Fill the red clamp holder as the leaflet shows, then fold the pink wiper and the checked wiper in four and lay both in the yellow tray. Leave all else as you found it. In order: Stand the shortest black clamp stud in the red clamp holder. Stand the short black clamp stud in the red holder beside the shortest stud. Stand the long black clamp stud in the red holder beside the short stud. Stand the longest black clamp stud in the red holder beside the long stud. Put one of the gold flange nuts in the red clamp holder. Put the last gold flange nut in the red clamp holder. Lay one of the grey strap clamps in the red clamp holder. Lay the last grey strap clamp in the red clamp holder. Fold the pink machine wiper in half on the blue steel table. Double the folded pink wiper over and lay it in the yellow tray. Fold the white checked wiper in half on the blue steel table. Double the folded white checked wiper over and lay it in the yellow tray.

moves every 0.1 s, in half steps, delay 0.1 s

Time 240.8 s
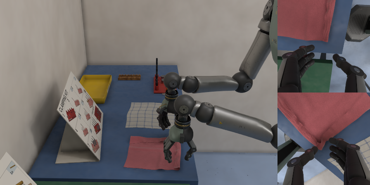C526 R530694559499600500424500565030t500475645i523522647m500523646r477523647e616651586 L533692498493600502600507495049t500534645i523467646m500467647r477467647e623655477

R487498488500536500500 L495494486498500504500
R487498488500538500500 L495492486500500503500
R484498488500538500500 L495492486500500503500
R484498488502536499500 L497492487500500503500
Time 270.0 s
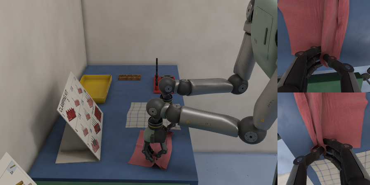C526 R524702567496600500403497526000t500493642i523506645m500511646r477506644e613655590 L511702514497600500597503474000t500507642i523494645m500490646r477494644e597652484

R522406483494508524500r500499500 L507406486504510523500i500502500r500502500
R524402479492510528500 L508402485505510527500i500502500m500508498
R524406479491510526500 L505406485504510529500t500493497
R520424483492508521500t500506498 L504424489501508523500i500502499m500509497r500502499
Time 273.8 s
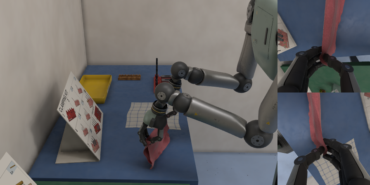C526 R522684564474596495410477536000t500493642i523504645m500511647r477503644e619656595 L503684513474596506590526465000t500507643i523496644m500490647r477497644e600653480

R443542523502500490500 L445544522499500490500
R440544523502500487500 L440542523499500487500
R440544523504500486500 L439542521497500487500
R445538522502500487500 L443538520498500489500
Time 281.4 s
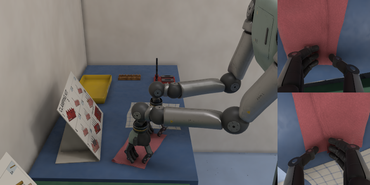C526 R512710570496600501408496539026t500477645i523522646m500521646r477522647e603653588 L494710519495600502592505461026t500522645i523478646m500478647r477478646e582644488

R506508498500498497500t500490501i500504500m500507500r500504500 L512510495500498497500t500509501i500496500m500496500r500494500
R509508498500498497500i500504501r500503500 L514510495500496497500t500509502
R509510498500498497500t500487501i500508501m500510501r500504500 L514510495t500512501i500494500m500493500r500493500
R509510498500498497500i500507501m500507501r500502500 L514510495499498498500t500511502i500496500m500495500r500495501
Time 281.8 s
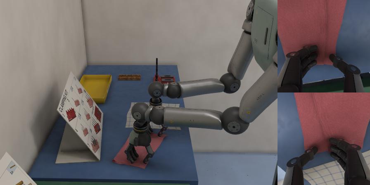C526 R513710570497600501407497537032t500475644i523523646m500525645r477526647e603652588 L495710519497600501593504463030t500524644i523475646m500476646r477474646e582645488

R509510498499496498500t500484501i500511501m500511501r500505500 L514510495499498496500t500515501i500493500m500492500r500492501
R510510499t500486502m500509502r500502500 L514510495500496497500i500495500m500495500r500495501
R510510499500498497500t500483501i500513501m500513502r500505500 L513512497t500516501i500492501m500492500r500492501
Rt500483501i500512501m500512502r500506500 L512512495499498498500t500516501i500492501m500492500r500490501
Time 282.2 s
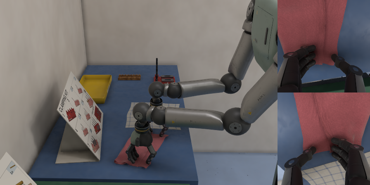C526 R513710569497600500407498535041t500470644i523529646m500529646r477529647e604653587 L497710518497600501593503464042t500530644i523470646m500470646r477471646e584645488

Rt500483501i500511501m500513501r500504500 Lt500516501i500493501m500493501r500490501
Rt500484501 Lt500515501i500493501m500495501r500491501
Rt500485501m500511502
Rt500492501i500504501m500506501r500499500 Lt500507501i500497501r500496501
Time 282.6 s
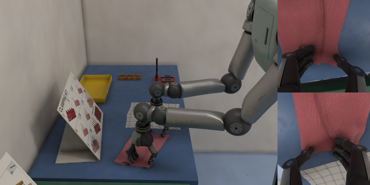C526 R513710569497600500406497535054t500464645i523537646m500536646r477533647e604653587 L498710518497600501594503465054t500536645i523466646m500464647r477465646e584646488

Rt500503500i500498500m500498500r500498499 Lt500497500i500502500m500502500r500502500
Rt500510499i500494500m500494500r500495499 Lt500491499i500505500m500505500r500505500
Rt500514497i500492499m500492499r500493499 Lt500487497i500507499m500507499r500507499
R506512500t500512498m500493500r500495500 Lt500489498
Rt500507499i500495500m500494500r500496500 Lt500494499r500505500
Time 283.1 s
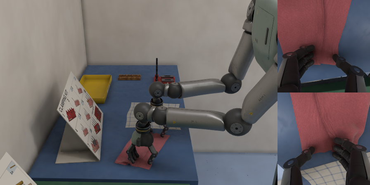C526 R514710569497600500406497535046t500469644i523534646m500533646r477529646e604653587 L498710518497600501594503465046t500530644i523469646m500466646r477468646e584646488

Rt500502501i500496501 Lt500499501i500503501m500503501
Rt500499501 Lt500501501m500502501
Lt500502501
Rt500498501m500498501
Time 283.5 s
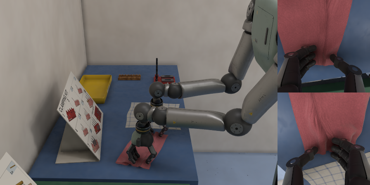C526 R514710569497600500406497535034t500476644i523529646m500528645r477526646e604653587 L498710518496600501594504465037t500526644i523473646m500470646r477472646e585646487

Rm500499501 Lt500502501r500501501
R506510500t500497501
R506510500500498497500i500500501m500500501r500500501 L509512498t500502501i500500501r500500501
R507510499t500494501i500503501m500503501r500504501 L512512495t500505501i500497501m500498501r500497501
R510510499500498497500i500501501m500502501 L514510495500498497500m500499501r500498501
R510510499t500491501i500504501m500506501r500507500 L514512495t500509500i500493500m500496500r500495500
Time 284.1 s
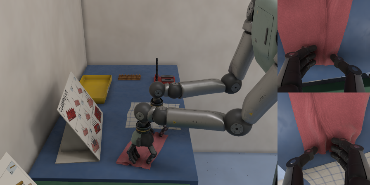C526 R514710569497600500406497534035t500474644i523529646m500527646r477526647e604653587 L498710518496600501594504465039t500527644i523472646m500470646r477471646e585646487

R510510499500496497500t500495501i500500501m500502501r500503500 L514512495497496497500t500505501i500498500m500500499r500499500
Rt500491501i500503500m500506501r500505500 L516512494t500508501i500495500m500497500r500496500
R507512499502498499500t500493501i500501500m500504501r500501500 L514510495500498497500i500497500m500499500r500498500
R509510498502498499500t500489501i500505500m500508501r500504500 L514510495500498497500t500511500i500493500m500495500r500494500
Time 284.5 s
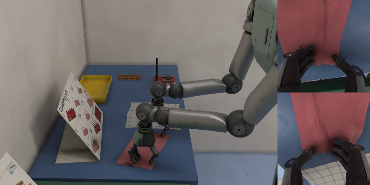C526 R514710569497600500406497533043t500469644i523532647m500530646r477531647e605653587 L500710517496600500594503467046t500531644i523468646m500467646r477468646e587647487

R510510499500496497500t500492501i500503500m500505501r500501500 L514510495t500509501i500496500m500498500r500497501
R510510499t500488501i500506501m500509501r500505500 L514510495499496498500t500512501i500493500m500495500r500494501
R510510499502498499500t500491501i500503501m500506501r500502500 L514510495i500495500m500498500r500496501
R510510499502498499500t500488500i500506500m500509501r500505500 L514510495t500514500i500492500m500494500r500492500
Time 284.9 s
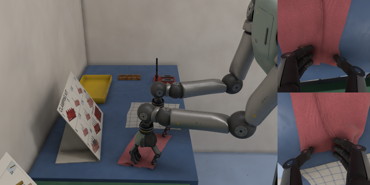C526 R515710569497600500405497531053t500464645i523535646m500534646r477534647e606653588 L501710517497600501595503468054t500535644i523463646m500464646r477464646e588648486

R509510498500496497500t500490500i500505500r500502500 L514510495500498497500t500512500i500496500m500497500r500494500
R510510499t500485500i500509500m500512500r500505500 L513510497500496497500t500516500i500494500m500493500r500490500
R510510499t500488500i500505500m500509500r500502500 L513510497t500513500i500497500m500496500r500492500
R510510499500498497500t500484500i500508500m500513500r500505500 L516510497t500516499i500493500m500492500r500488500
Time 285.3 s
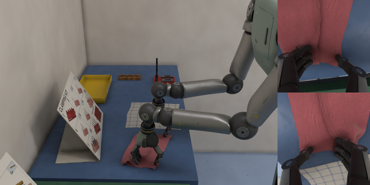C526 R516710569497600500404497529058t500462645i523539646m500537646r477538647e606653588 L503710516497600500595503470063t500541644i523458646m500460646r477462646e590649486

R510510499500496497500t500481499i500510500m500515500r500507500 L513512497500498500500t500518499i500490500m500490500r500486500
Rt500477498i500515499m500518499r500510500 L509510498t500522499i500486500m500485500r500482500
Rt500475497i500518499m500520499r500511500 Lt500523498i500485499m500484499r500482499
Rt500477497i500516499m500517499 Lt500519498i500488499m500488499r500486499
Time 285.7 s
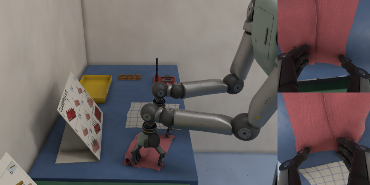C526 R516710568497600500404497528080t500451645i523548646m500549646r477545647e607654588 L504710516497600500596503471085t500553644i523450646m500450646r477449646e591649485

Rt500482497i500511499m500512499r500505500 Lm500494499
Ri500505499m500506499 Lt500507499i500497500m500502500r500497500
Rt500501500i500503500m500505499r500501500 Lt500491502i500502501m500503501r500501501
Rt500508502i500500501m500501500r500499500 L507508499t500481502i500507501m500507501r500507501
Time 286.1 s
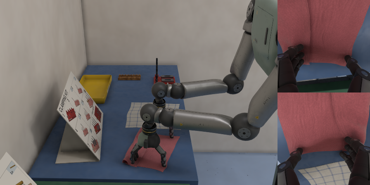C526 R517710568497600500404497528115t500432643i523563645m500565645r477552647e607654588 L504711516498600500596502472110t500567643i523439646m500439646r477437646e591649485

R503508500t500510502i500495501m500495501r500503500 L507510499500498500500t500475502i500511502m500509502r500510502
R503508500t500506502i500494501m500491501r500506500 L509510498t500477501r500510501
R506510500500498500500t500504502i500497501m500495501r500499500 L509512498500498500500t500485501i500505501m500504501r500506501
R506510500500496500500t500505502i500497501m500497501r500497500 L510512496500498500500t500493500i500502500m500501500r500502500
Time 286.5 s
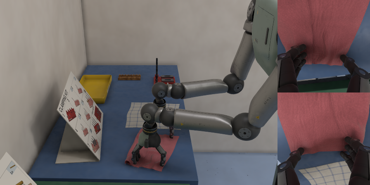C526 R517710568498600500404498528109t500437643i523562646m500564645r477555647e607653588 L505710516498600500596502472087t500552645i523446647m500446647r477444647e591649485

R506510500t500504502i500499501r500498500 L511512498500496500500t500501501i500499500m500498500r500499500
R507510499t500501501r500504500 L513512497t500508501i500498500m500497500r500498500
R508510501502496499500t500497501i500502501m500501501r500510501 L513512497t500516501i500493500m500493500r500495500
R508510501t500499500i500499500m500498501r500507500 L513512497502498499500t500511500i500499500m500499500r500501500
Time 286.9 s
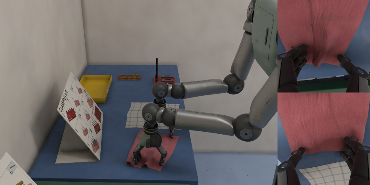C526 R517710568498600500404498526106t500438645i523562646m500562646r477554647e607654588 L506710515498600500597502474084t500547645i523446647m500446647r477444647e593650485

R507510499501496502500t500496500i500502500m500501501r500507500 L513512497500496500500t500512499i500496499m500496499r500498500
R507510499t500498500i500500501m500499500r500502499 L513512497500496500500i500500499m500499499r500501500
R508508501500496500500t500494500i500504500m500503500r500505499 L513510497t500510498i500496499m500496499r500497500
R508508501t500497501i500501501m500500501r500501500 L513510497500498500500t500506499i500499500m500499500r500501500
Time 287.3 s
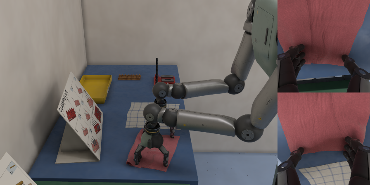C526 R518710568498600500403498524111t500436645i523564646m500564646r477563647e608654588 L508710515498600500597502476101t500560645i523441646m500441646r477440646e594651485

R509508498502496499500t500495500i500504500m500503501r500504500 L513510497t500507499i500496500m500496500r500499500
Rt500498500i500502500m500500501r500501500 L513508497499496498500t500503500i500498501m500499501r500502501
R507508499500498500500t500494499i500505499m500504500r500504500 L513508497t500506499i500495500m500495500r500498500
R508510501500498500500t500490499i500508499m500508500r500506500 L513508497t500508499i500492500m500492500r500494501
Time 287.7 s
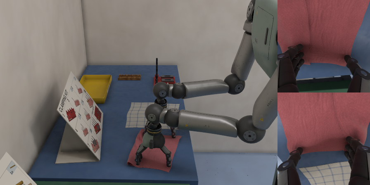C526 R519710568498600500402498522116t500433645i523567647m500567647r477566646e608654588 L510710515498600500597502478111t500566644i523437646m500437646r477437646e596651484

Ri500510499m500509499r500506500 L510508496502498499500t500509499i500489499m500489499r500491500
Rt500494500i500508499m500508499 Lt500507500i500489499m500489499r500489500
Ri500501500 Lt500503502i500491499m500490499r500491500
Rt500500501i500497501 Li500498501r500494500
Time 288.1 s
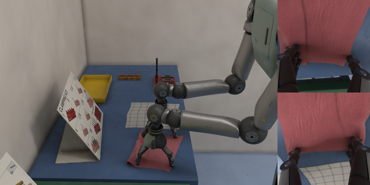C526 R519710568498600500402498521126t500425645i523577646m500575646r477573646e609654588 L511711514498600500598502479126t500573644i523426646m500426646r477428646e597652484

Rt500501500i500496501m500499500 Lt500498502i500503501m500501501
Ri500496501 Lt500497502i500505502m500506502
R506508500t500501500i500497501r500501500 Li500503501
R504502499 L506502500500500500500r500501500
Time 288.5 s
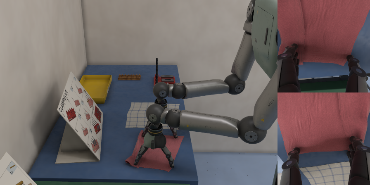C526 R519710568499600500402499521126t500425645i523575646m500576646r477573646e609654588 L511710514499600500598501479126t500573645i523425646m500423646r477422646e597652484

R503494500m500499501 L503494500r500502500
R503482500t500501501m500498501 L503484500t500499501i500501500r500502500
R503472500i500499501 L503472500
R504468499t500499500i500501500 L504470499t500503499r500501500
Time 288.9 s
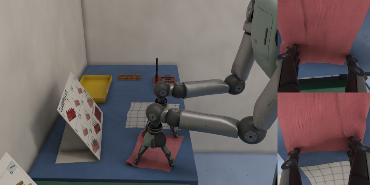C526 R519709568499600500402499521126t500425645i523573647m500576646r477574646e609654588 L511709514499600500598501479126t500572647i523426647m500426647r477425647e597652484

R504474499 L504474499t500504498
R503484500 L503484500
hold
hold
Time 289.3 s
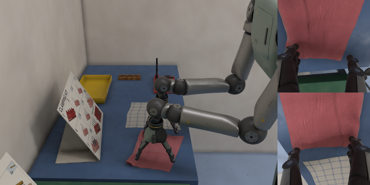C526 R520703568498600500402498521126t500424645i523574647m500574647r477574646e609654588 L511704514499600500598501479126t500575645i523426647m500426647r477426647e597652483

hold
R497498500t500501500i500499500m500499500r500498500 L497498500t500499500i500501500m500501500r500501500
R492498499t500505500i500496500m500495500r500495500 L493498501t500495500i500505500m500505500r500505500
R489500499501498502500t500508500i500492500m500492500r500492500 L492500499t500492500i500508500m500508500r500508500
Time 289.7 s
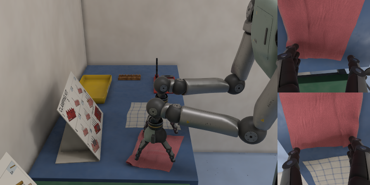C526 R519703568498600500402498521126t500424645i523574647m500574647r477573646e608654588 L511704514499600500598501479126t500576645i523427647m500426647r477426647e597652484

R489502502t500510500i500490500m500490500r500490500 L492500499t500490500i500510500m500510500r500510500
R489500502t500510499i500490499m500490499r500489500 L492500499t500489500i500510500m500510500r500510500
R489498499t500509499i500490499m500490499r500489500 L492498499t500491500i500510500m500510500r500510500
R490500501t500507500i500490500m500490500r500489500 L492498499500498503500t500493500i500511500m500510500r500510500
